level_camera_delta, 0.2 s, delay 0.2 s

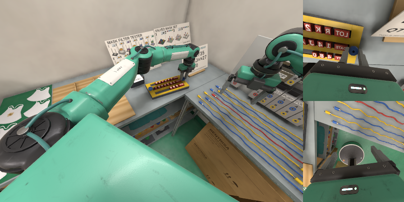R 372 328 292, 0 100 0, 87 0 -49, 110. L 249 505 640, 0 100 0, 93 1 38, 30. Base. Head 29 51. Camera 560, 0 78 63, 100 0 0

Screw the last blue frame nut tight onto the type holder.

R500500500500500500500 L499503498499613499471 B500500500
